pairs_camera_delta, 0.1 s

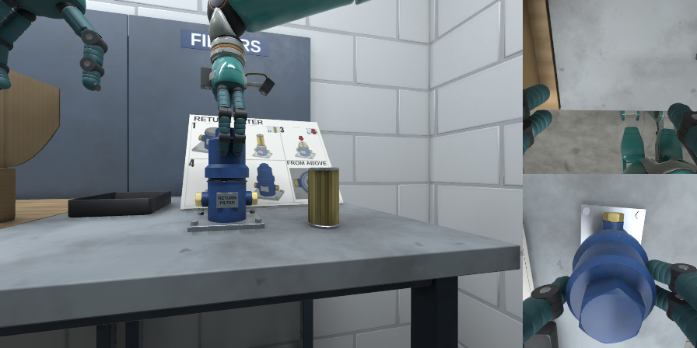R -59 -45 343, -1 100 0, 30 0 -96, 56, tips 0 -37 145, 12 36 146, -12 36 146. L -281 -126 251, 0 100 -1, 99 0 13, 96, tips 0 57 146, 12 -56 147, -12 -56 147. Base. Head -7 0. Camera 86, 0 -100 0

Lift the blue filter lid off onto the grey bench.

R: position x=+0 y=-1 z=-1 rotation rx=+0.2 ry=-29.5 rz=+0.0 grip=-15 thumb thumb_x=+0 thumb_y=+38 thumb_z=-14 index index_x=+0 index_y=-30 index_z=-8 middle middle_x=+0 middle_y=-31 middle_z=-9 | L: position x=+0 y=+1 z=-1 grip=+1 thumb thumb_x=+0 thumb_y=+0 thumb_z=+0 index index_x=+0 index_y=+0 index_z=+0 middle middle_x=+0 middle_y=+0 middle_z=+0 | base forward=+0 left=+0 turn_left=+0.0 | head pan=+0.0 tilt=-0.1
